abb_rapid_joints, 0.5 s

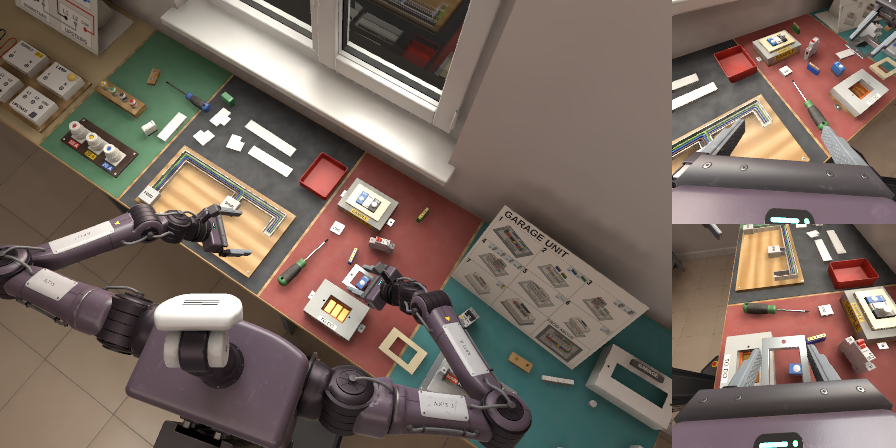R joints 55 80 -84 120 -31 10 -129, 407 -164 133, 22 68 -69, 95 -31 0, 65. L joints 8 85 -33 129 -31 -2 -115, 419 183 171, 41 -58 -71, -82 -57 0, 110. Torso joints 807. Base. Camera 3 -223 1508, 36 12 -92, 32 -95 1
T_ROB_R: MoveAbsJ [55.1,79.7,-84.4,119.9,-30.9,9.8,-129.2], vmax, fine, tool0;
T_ROB_R: g_MoveTo 64.7;
T_ROB_L: MoveAbsJ [8.4,85.0,-32.7,129.0,-31.1,-2.1,-115.4], vmax, fine, tool0;
T_ROB_L: g_MoveTo 110.0;
Set_torso [806.9];
Set_base [0.0,0.0,0.0];

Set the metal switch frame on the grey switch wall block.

T_ROB_R: MoveAbsJ [49.6,75.3,-95.3,125.2,-19.2,-2.0,-135.6], vmax, fine, tool0;
T_ROB_R: g_MoveTo 54.7;
T_ROB_L: MoveAbsJ [8.5,84.9,-32.6,129.0,-31.3,-2.1,-115.3], vmax, fine, tool0;
Set_base [-0.1,0.2,0.0];
